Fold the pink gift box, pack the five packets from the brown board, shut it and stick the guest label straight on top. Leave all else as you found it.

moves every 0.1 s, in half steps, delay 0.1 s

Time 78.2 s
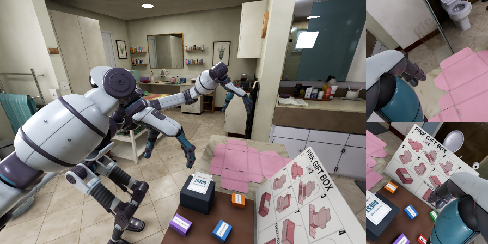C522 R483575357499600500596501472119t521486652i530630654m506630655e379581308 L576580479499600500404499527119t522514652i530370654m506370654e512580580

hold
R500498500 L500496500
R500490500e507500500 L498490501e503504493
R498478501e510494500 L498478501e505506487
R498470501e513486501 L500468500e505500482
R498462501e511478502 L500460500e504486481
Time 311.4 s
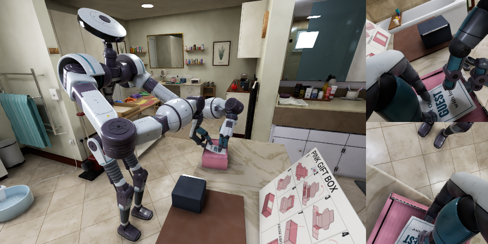C522 R530622455568571480438569537004t521540653i524576655m509554593e439569380 L548625451481598505525500597010t522463653i523420655m509445593e499598555

R498498501503500508500
R496498501504500512500 Lt498502501
R494498502505500514500i500501500
R496500501504500512500 Li500499500
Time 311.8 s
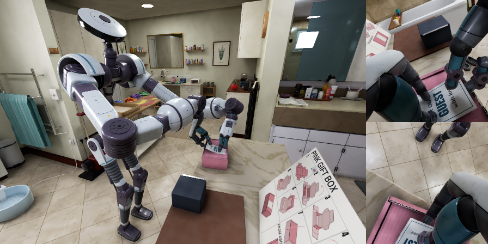C522 R529621456563576481434565538005t521539653i524576655m509554593e440568380 L548625451481598505525500597010t522463653i523420655m509445593e499598555

R497500499504500512500
R499500498502500511500 Lt498503501
Lt497503501
Lt497504501
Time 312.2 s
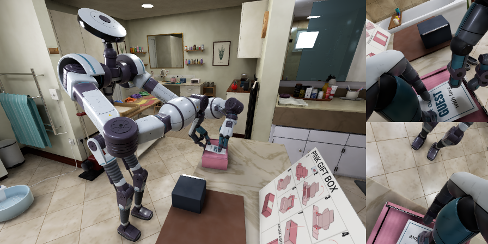C522 R527621456558580483430559539006t521539653i524577655m509554593e441568381 L548625451481598505525500597010t522463653i523420655m509445593e499598555

hold
Lt497505502
hold
hold
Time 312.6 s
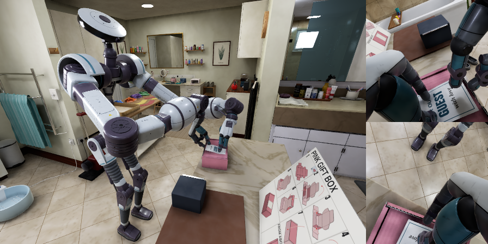C522 R527621456558580482430560539006t521539653i524577655m509554593e441568381 L548625451481598505525499597010t522462653i523419655m509445593e499598555

R480494502t500499500i500501500 L504522499t496506501
R454484500 L511518498t496507501i499500500
R444472475t500496500i499504500 L519516496
R448466446t500493500i499507500 L525514495
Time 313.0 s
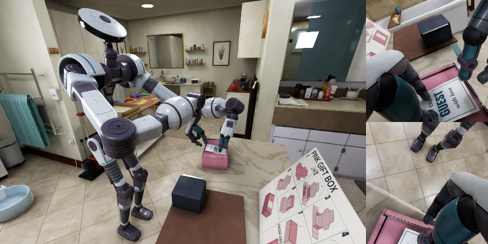C522 R521619456558580482430560539007t521539653i524577655m509554593e439568379 L549625451480598506525499597010t524463654i523420655m509445593e500597554

R454464422t500490500i499510500 L532514493t492507500
R457466416t500489500i499511500 L529514492
R459468412t500489500i499511500 L510516500t492505500
R457468413t500489500i499510500 L486516507t492503500i500501500
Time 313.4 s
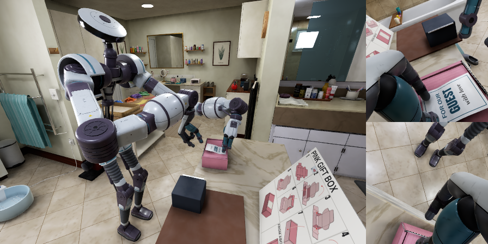C522 R512611442558579483430560539025t521527653i522589655m509554593e427564368 L554625449480598506525499597014t524467654i523419655m509445593e502594551

R458466415 L472518512t492502500i500501500
R460468421 L467518513t496502500i500500499
R476480448 L466518514t501502501i500499500
R491494480 L463518513t504502501i500499500
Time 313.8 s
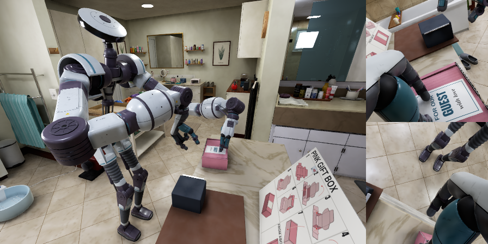C522 R503604424558579483430560539038t521518654i521597655m509554593e410557357 L548625451481598506525499597013t511466653i523420654m509445593e499598555

L463518513t506501501
L467518513t507500501
R503502501 L477518509t509500501
Lt510501501
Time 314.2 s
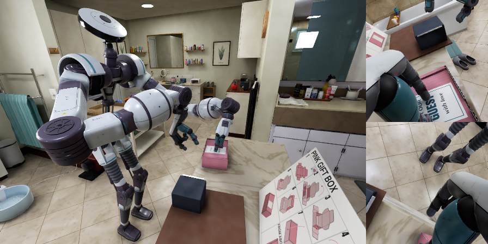C522 R503604424558580483430559539038t521518654i521597655m509554593e410557357 L543625453482598506525499597012t512465652i523419655m509445593e497600558

Lt511501501
Lt512501501
hold
Lt509501501
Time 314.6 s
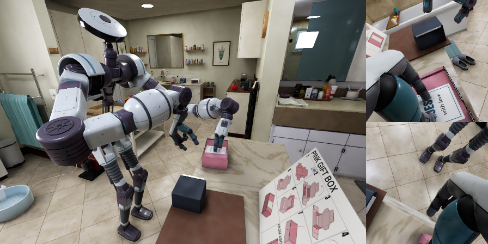C522 R503604424558580482430559539038t521518654i521597655m509554593e410557357 L542625453481598506525499597012t523464653i523420655m509445593e497601559

hold
R498502501 Lt503501500
Lt501501500
Lt500501501
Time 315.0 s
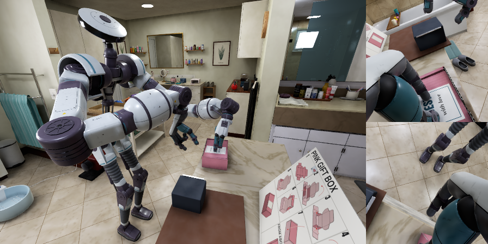C522 R503604424558580482430560539038t521518654i521597655m509554593e410557357 L542625453481598505525500597012t526464653i523420655m509445593e497601559

Lt499501501
Lt498501501
Lt498502500
Rt500499500i500502500 L491514504t497502500
Rt500495500i500505500 L478516508t497502500
Rt500492500i500508500 L468516510t497502500
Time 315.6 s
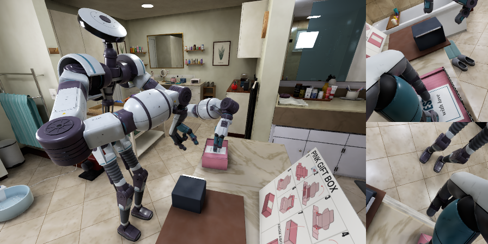C522 R502604424558580482430560539038t521518654i521598655m509554593e410557357 L541625454480598506525500597011t524464653i523420655m509445593e496601559

Rt500490500i500510500 L462516512
Rt500489500i500511500 L459516511t503503501
Ri500507499 L462516512
L470516509t505503502
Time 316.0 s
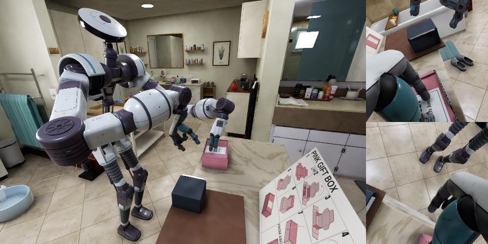C522 R502604424558580483430559539055t521507654i521610655m509554593e410557357 L535626455481598506525499597011t518464652i523420655m509445593e494604563

L482516505t506503502
L492502503t507503502
L495480503t507504501
L501458516t505507501i499497500
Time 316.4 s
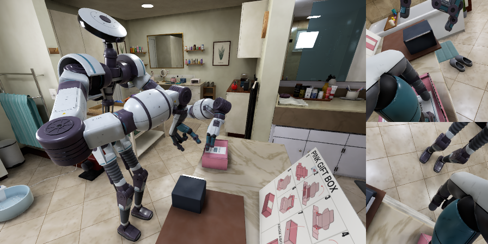C522 R502604424558580482430559539061t521503654i521613654m509554593e410557357 L532625456481598506525499597011t520464654i523419655m509445593e492606565

L512444543498498501500t499507499i499493500
L521452573t497508499i499490500
L527460593t497508499i499489500
L532466599t498510500i499489500
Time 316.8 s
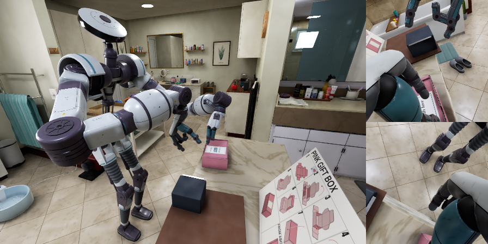C522 R503604424558580483430559539061t521503654i521613654m509554593e410557357 L533616464480598505524500597023t523472654i522413655m509445593e494603570

L532468599t499510500i499490500
L532468599t500509500i500491500
L530466601t500506500
L532466602
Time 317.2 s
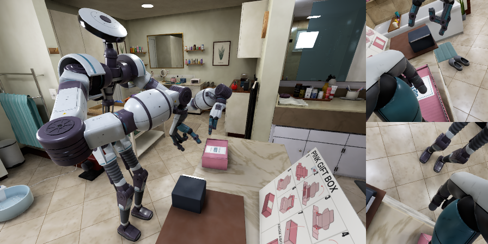C522 R503604424558580483430559539061t521503654i521613654m509554593e410557357 L540609484480598504524501597042t521484653i521399655m509445593e495600584

L532468602e506460576
L526474579e508454572
L513488544e506466544
R500502500 Le504490512
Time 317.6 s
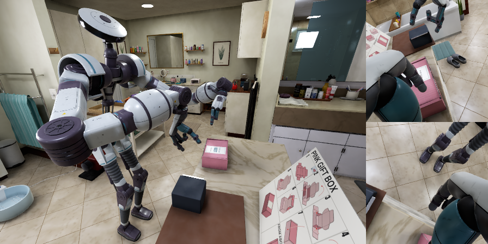C522 R503604424558580483430560539061t521503654i521613654m509554593e410557357 L546602503480598504524500597046t521487653i522397655m509445593e496593598

Re503494498
hold
hold
hold
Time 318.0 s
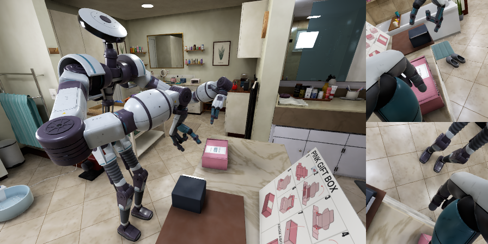C522 R503604424558580482430560539061t521503654i521613654m509554593e411556356 L546602504480598505524500597046t521487653i522397655m509445593e496591600

hold
R498502501
L500502500
hold
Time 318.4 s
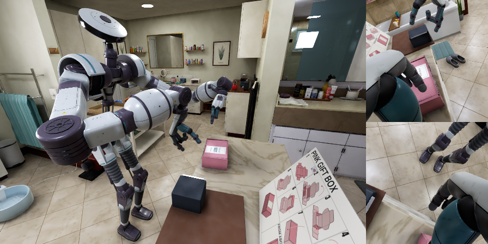C522 R503604425558580482430559539061t521503654i521613654m509554593e411556356 L546602504480598505524500597046t521487653i522397655m509445593e496591600

hold
R498500501
hold
hold
hold
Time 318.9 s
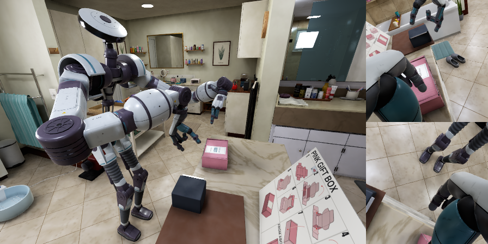C522 R502604425558580482430559539061t521503654i521613654m509554593e411556356 L546602505480598505524500597046t521487653i522397655m509445593e496591600

hold
hold
hold
hold
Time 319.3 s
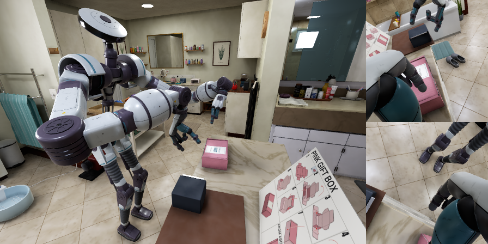C522 R502604425558580482430559539061t521503654i521613654m509554593e410556356 L546602505480598505524500597046t521487653i522397655m509445593e496591600

hold
hold
hold
hold
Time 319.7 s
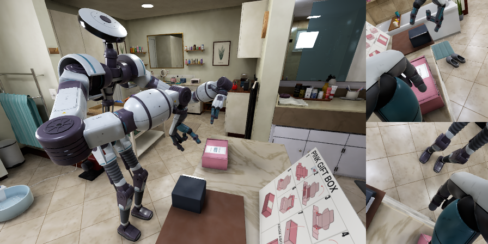C522 R502604425558580482430559539061t521503654i521613654m509554593e410556356 L546602505480598505524500597046t521487653i522397655m509445593e496591600

done
